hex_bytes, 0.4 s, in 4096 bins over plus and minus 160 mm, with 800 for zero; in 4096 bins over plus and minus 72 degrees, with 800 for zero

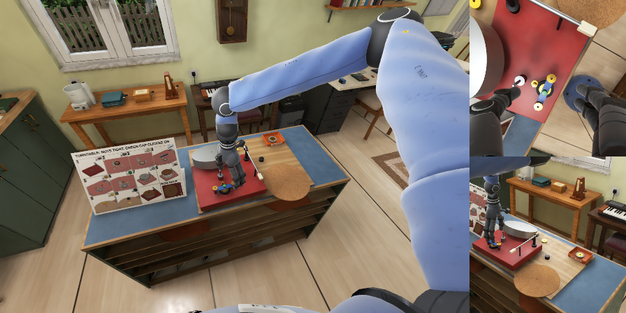R -26 658 522, 0 100 0, 62 0 -78, 105, tips 0 -63 180, 15 64 181, -15 64 181. Base. Head -7 46. Camera 1684, 0 72 69, 100 0 0

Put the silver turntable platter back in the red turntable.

80080080080080080000E8007AA7EC80083C7F78008397F8800800800800800
